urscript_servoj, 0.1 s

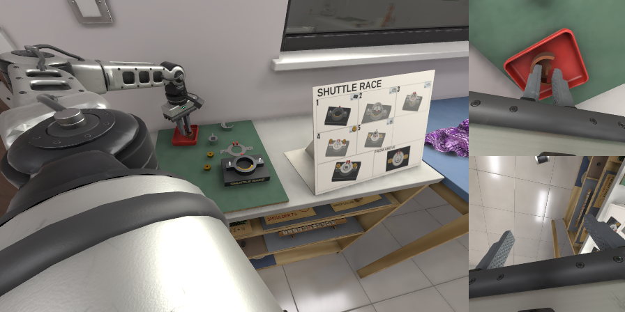R joints 144 37 -103 107 -44 98 -111, 318 -125 372, 0 0 -100, 0 100 0, 110. L joints 86 105 -101 86 -88 75 -92, 250 626 44, 0 0 -100, -95 -30 0, 18. Torso joints 353. Base. Head 55 45. Camera 87 67 449, 41 58 -70, 82 -57 0
servoj([2.5092, 0.6399, -1.7906, 1.8643, -0.7593, 1.7089, -1.9438]) # right
rq_move(0) # right
servoj([1.5041, 1.8261, -1.7704, 1.4952, -1.5319, 1.3081, -1.5999]) # left
rq_move(214) # left
set_torso([0.353])
set_base([0.000, 0.000, 0.0000])
set_head([0.9582, 0.7789])

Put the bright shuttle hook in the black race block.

servoj([1.5072, 1.8346, -1.7370, 1.5050, -1.5375, 1.3440, -1.5967]) # left
set_base([0.000, 0.000, -0.0001])
